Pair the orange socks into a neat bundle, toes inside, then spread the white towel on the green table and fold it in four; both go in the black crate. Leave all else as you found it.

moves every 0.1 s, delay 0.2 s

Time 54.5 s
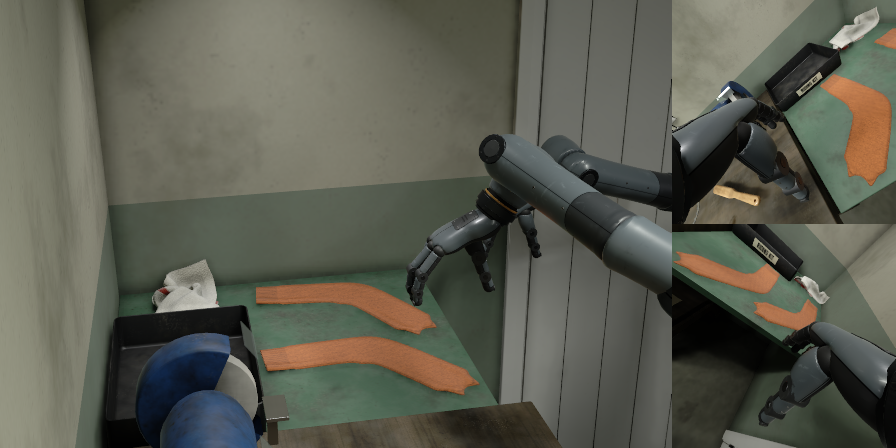C523 R581704688500600500401500489096t517487622i529606624m506607625r482607621e689685706 L542671585500600500599500511096t517513622i529394623m506393625r482393621e610636510

hold
R500498500 L500498500
R500492500e500493500 L500492500e500493500
R500485500e500485500 L500485500e500485500
R500479500e500480500 L501479500e500480500
R501475500e499478501 L501474500e500477500
R500475500e499478501 L500475500e500477501
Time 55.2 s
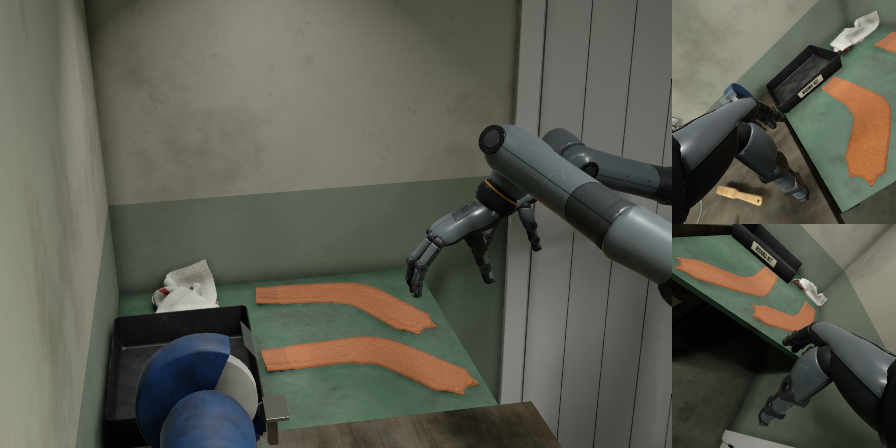C523 R580699688500600500401500489096t517487622i529606624m506607625r482607621e688682706 L542666586500600500599500511096t517513622i529394623m506393625r482393621e610633510

R500479500e500479500 L500479500e500479500
R500479500e500479500 L500480500e500479500
R500479499e500479500 L500479499e500479500
R501480499e500480500 L500480499e500480499
R501480500e500480500 L500480500e500480500
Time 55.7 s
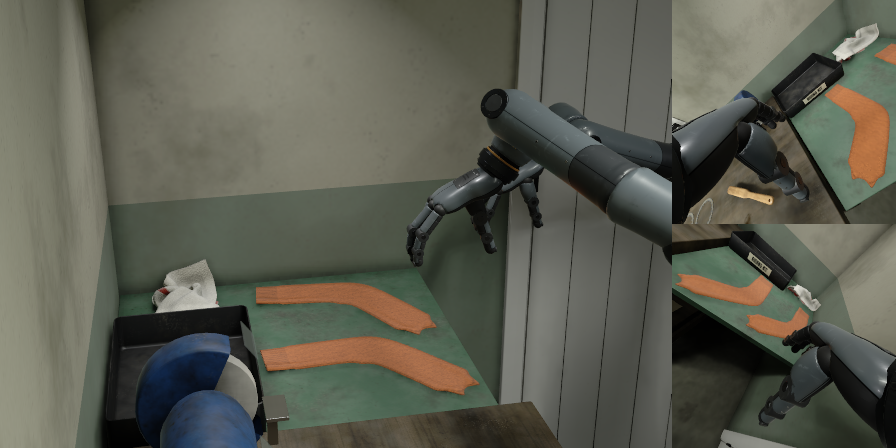C523 R580686688500600500401500489096t517487622i529606624m506607625r482607621e688670706 L542653586500600500599500511096t517513622i529394623m506393625r482393621e610621510

R500480500e500480500 L500481500e500480500
R500480500e500480500 L500481500e500480500
R500481500e500480500 L500481500e500481499
R500485500e502481499 L500484500e499482499
R500493500e502488499 L501493500e499489499
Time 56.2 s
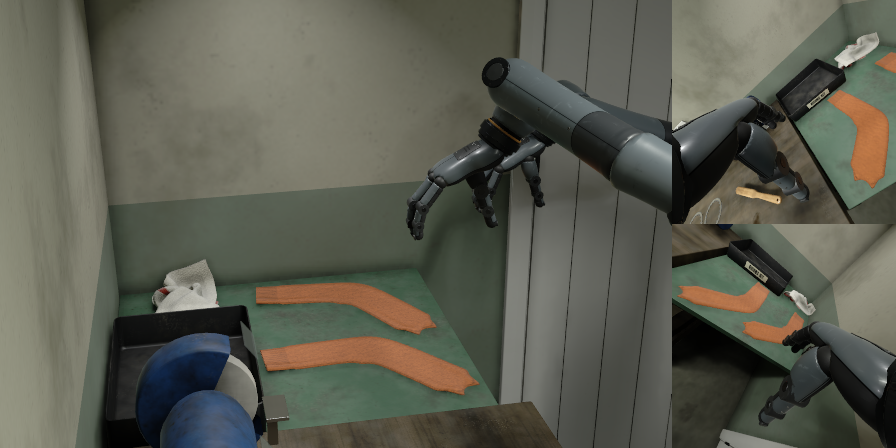C523 R581675688500600500401500489096t517487622i529606624m506607625r482607621e688659706 L542643586500600500599500511096t517513622i529394623m506393625r482393621e610610510

hold
hold
hold
hold
hold
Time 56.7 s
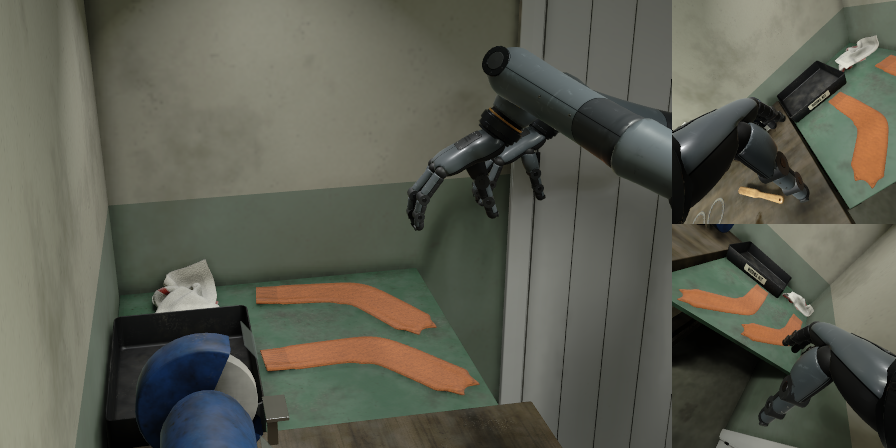C523 R581673688500600500401500489096t517487622i529606623m506607625r482607621e689654705 L542640586500600500599500511096t517513622i529394623m506393625r482393621e610605510

L501499500501500500500
L502501503503500499500
L504503509507500498500
L507505516513500497500e499507496
L511507522518499495500e500508493
L514506526523497492500e500512491
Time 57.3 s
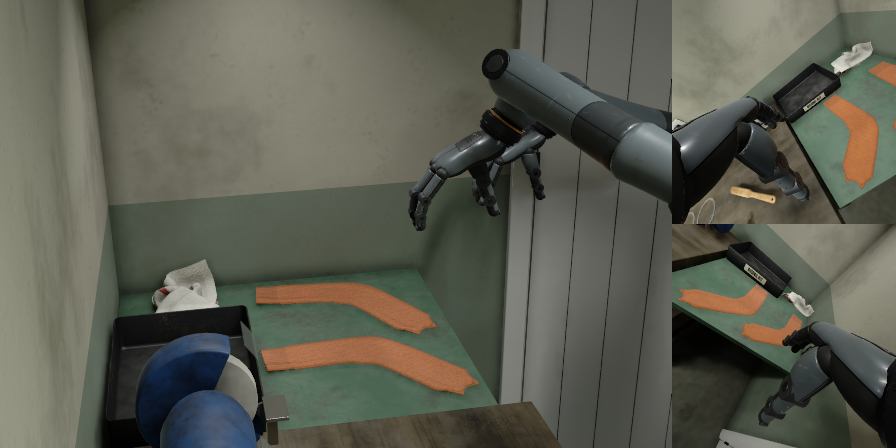C523 R581673688500600500401500489096t517487622i529606623m506607625r482607621e689654706 L543640589502600508599498511096t517513622i529394623m506393625r482393621e610606509

L518503531528496489500e500514490
L521498533533495487500e500517488
L524490534537492483500e501521486
L525482533541490478500e502524485
L524473529545488472500e504524483
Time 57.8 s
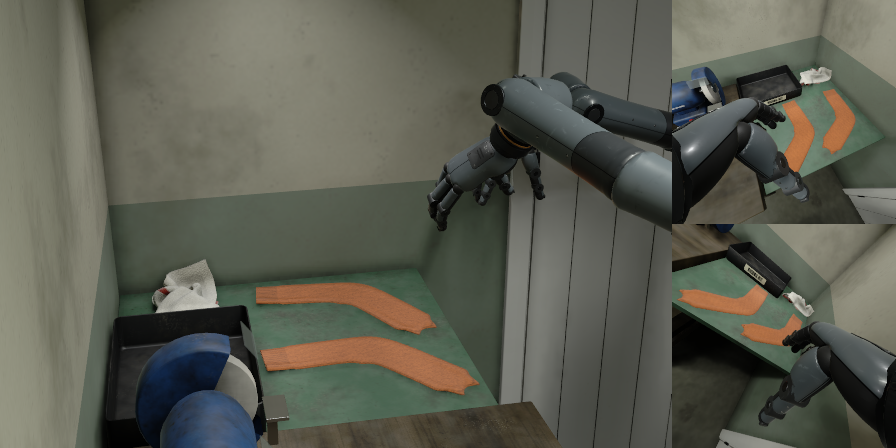C523 R581673688500600500401500489096t517487622i529606623m506607625r482607621e689654706 L552641607515581557596474511096t517513622i529394623m506393625r482393621e610613505

L519463521547486467500e506525481
L513456511548484462500e507529482
L504451500549483457500e508530483
L495450488550482453500e510530483
L485454476550483451500e512530483
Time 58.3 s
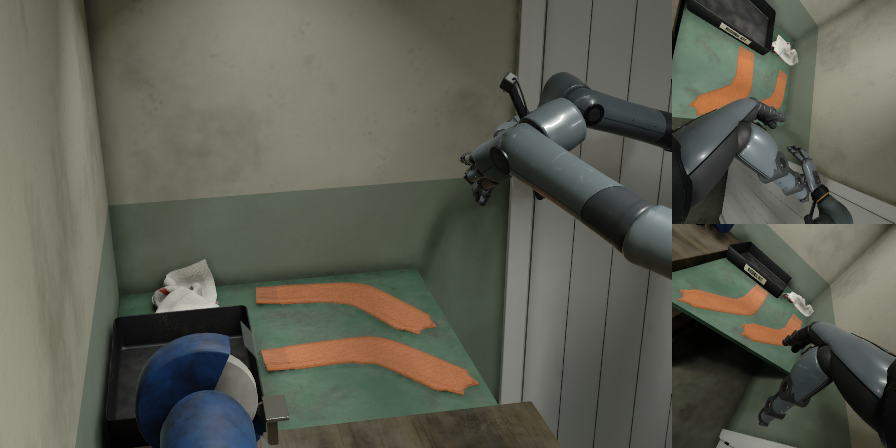C523 R581673688500600500401500489096t517487622i529606623m506607625r482607621e688654706 L562619620516496599564424486096t517513622i529394623m506393625r482393621e612626496

L478462465550484449500e513530485
L472473456550485448500e514529486
L468487449549486448500
L466503444549487447500
L468518442549486448500e517529490
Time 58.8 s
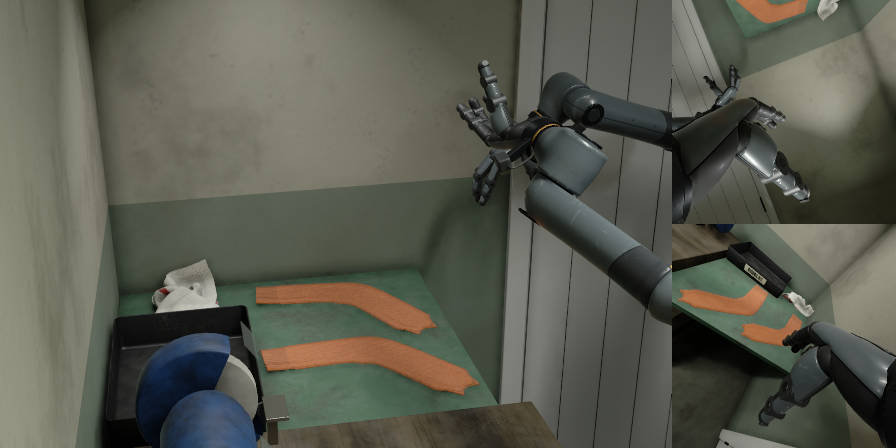C523 R581673688500600500401500489096t517487622i529606623m506607625r482607621e689654706 L550596601448432551504438421096t517513622i529394623m506393625r482393621e619640488

L472534441549485449500e518526490
L479547443548484450500e519524490
L487557446546483451500e520523491
L497563452543482454500e520521492
L507567458539480457500e520519492
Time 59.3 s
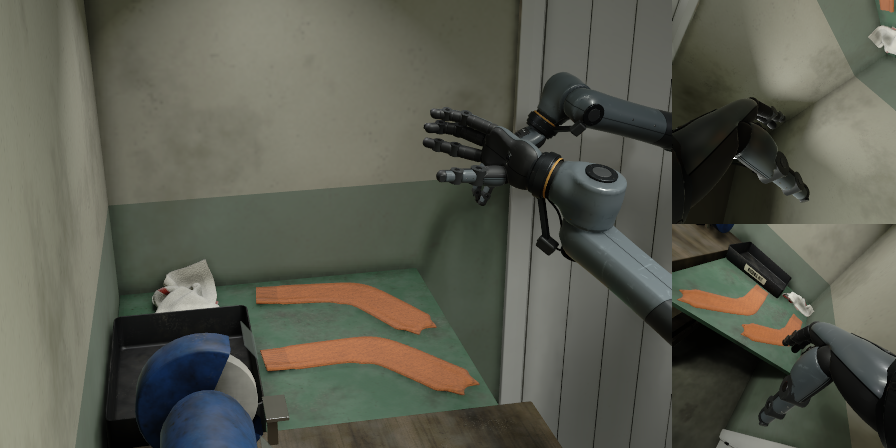C523 R581673688500600500401500489096t517487622i529606623m506607625r482607621e689654706 L534615567401495487511527404096t517513622i529394623m506393625r482393621e628654482

L516568463536479460500e520517492
L524564469531478463500e519515493
L529560474527478465500e518513495
L533554478523478468500e517511495
L535547481518479472500e515509496
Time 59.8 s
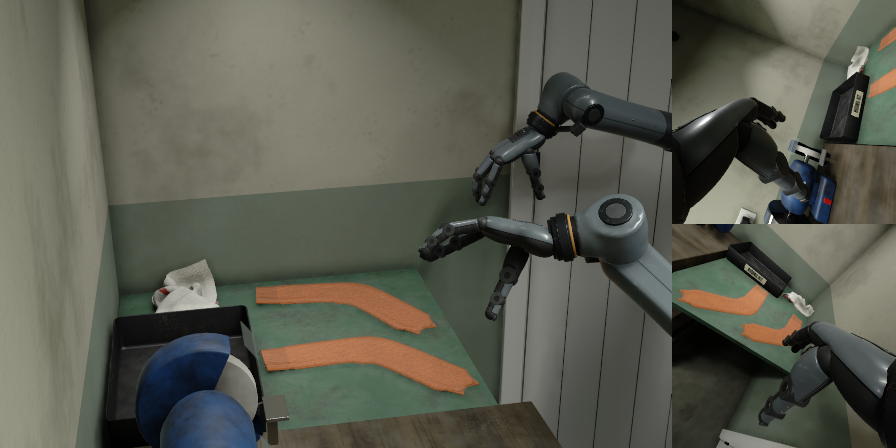C523 R581673688500600500401500489096t517487622i529606623m506607625r482607621e688654706 L543654546436575481573550453096t517513622i529394623m506393625r482393621e640664477

L536541485514480475500e514508496
L534535487511482478500e512506497
L530527489508485481500e510505497
L527521491506487485500e509504498
L522516493504490488500e507503499
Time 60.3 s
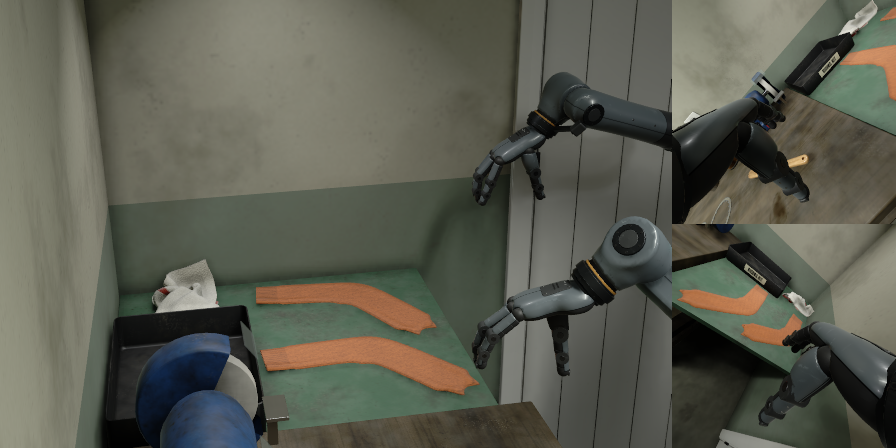C523 R581673688500600500401500489096t517487622i529606623m506607625r482607621e689654706 L563678538482598495598517497096t517513622i529394623m506393625r482393621e649669475

L516511495502493491500e504502499
L510506498501496494500e501501500
L504502499
hold
L500500500500500500500
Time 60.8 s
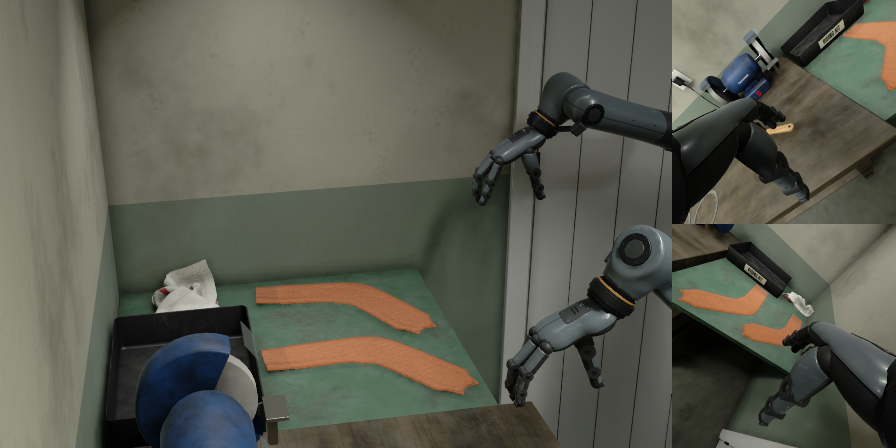C523 R581673688500600500401500489096t517487622i529606623m506607625r482607621e689654706 L573685536500600500599500511096t517513622i529394623m506393625r482393621e652671474

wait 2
R500501500
R499504498500501499500e498505499
R497509495499502499500e494512497
R494514490498502498500e490517496
R491519484498503497500e486521495
R488522478498503497500e480526492
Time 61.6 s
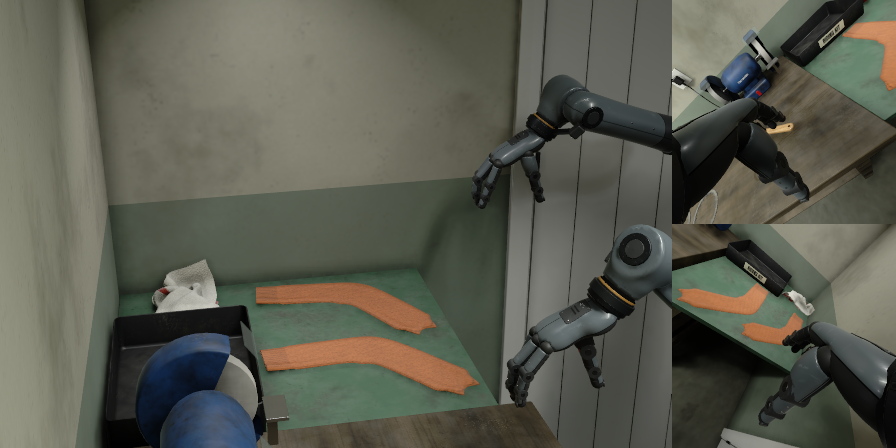C523 R580675687501600500400501490096t517487622i529606623m506607625r482607621e687656705 L573685536500600500599500511096t517513622i529394623m506393625r482393621e653671474

R486522470497502497500e475530488
R483521462497502498500e470531485
R481518453499501498500e465531483
R480513446e461529480
R481507441500498500500e459525478
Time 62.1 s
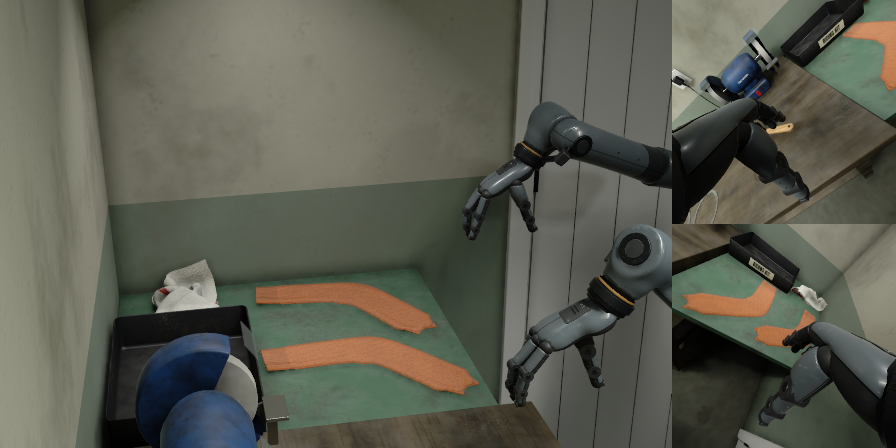C523 R574686673507600495400507495096t517487622i529606623m506607625r482607621e675671699 L573685536500600500599500511096t517513622i529394623m506393625r482393621e653671475

R483502439500498501500e460521477
R486497440501497503500e461516476
R490493444502497504500e464512477
R494491450502497504500e468508479 L500500500
R496490459502497504500e474504482
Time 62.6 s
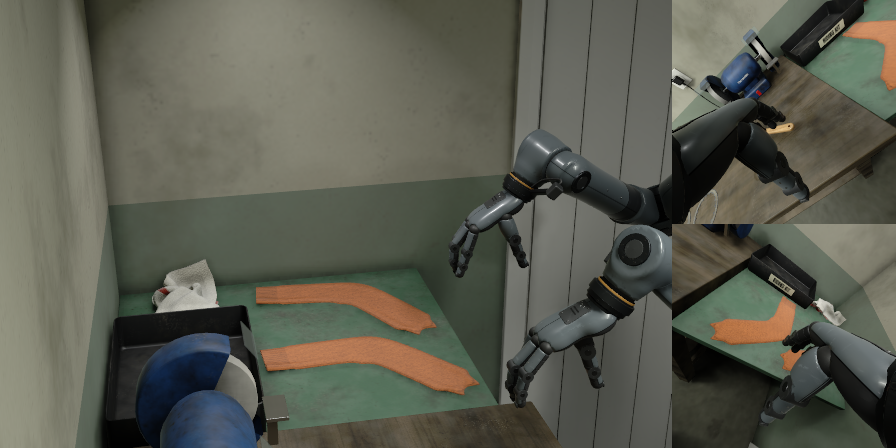C523 R565690641506600497400506492096t517487622i529606623m506607625r482607621e654683687 L573685536500600500599500512096t517513622i529394623m506393625r482393621e652671475

R498491470501498503500e481502486
R500494481500499502500
R500498491
hold
hold
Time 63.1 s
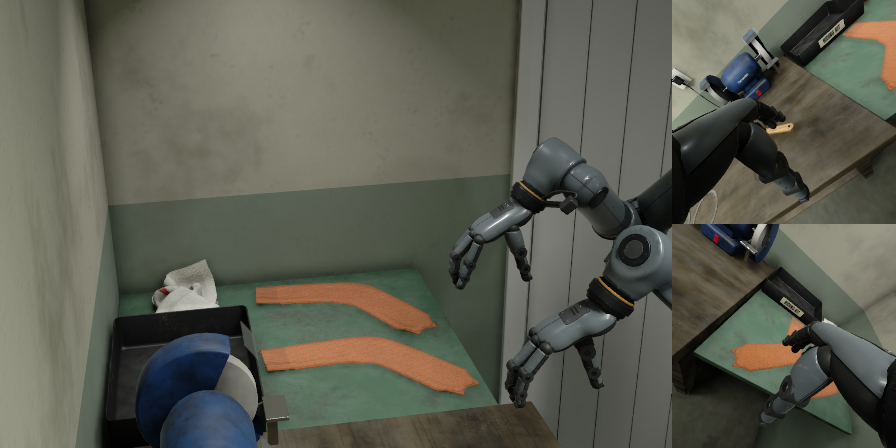C523 R563685621500600500401500489096t517487622i529606623m506607625r482607621e641686678 L573685536500600500599500512096t517513622i529394623m506393625r482393621e652671475

hold
B500500497
B501500488
B502500475
R500500502 B503500463
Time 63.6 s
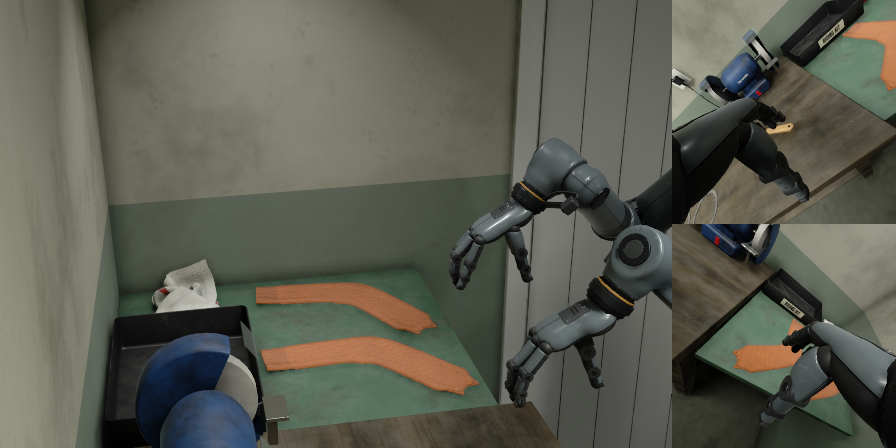C523 R563685620500600500401500488096t517487622i529606623m506607625r482607621e641686678 L573685536500600500599500511096t517513622i529394623m506393625r482393621e652671475

L499500502 B504500452
R501500502 B504500443
B505500435
L501499501 B505500430
B506500426
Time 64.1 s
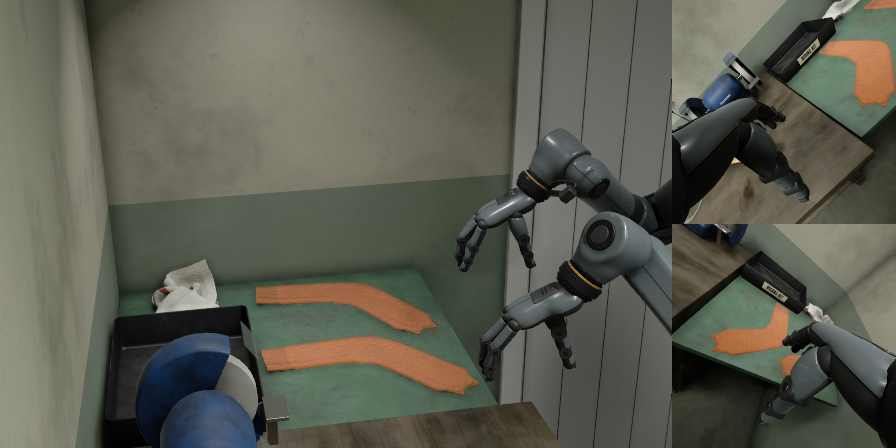C523 R568685639500600500400500503096t517487622i529606623m506607625r482607621e654686684 L565685554500600500600500497096t517513622i529394623m506393625r482393621e635671482

R500500501 L500500501 B506499422
B506499422
B506499423
B506499428
B505500432
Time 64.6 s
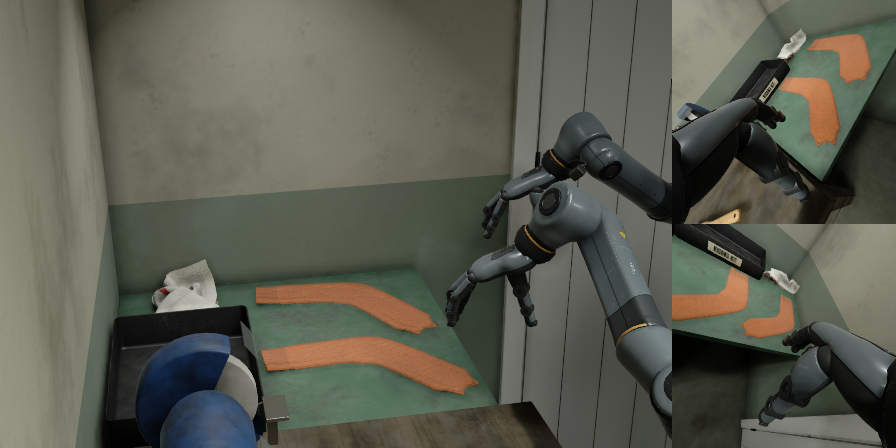C523 R585685673500600500405500531096t517487622i529606623m506607625r482607621e680686692 L558685592500600500595500469096t517513622i529394623m506393625r482393621e605671502

R500500499 B504500439
B504500447
B504500457
L500500499 B503500468
R499500499 B501500481
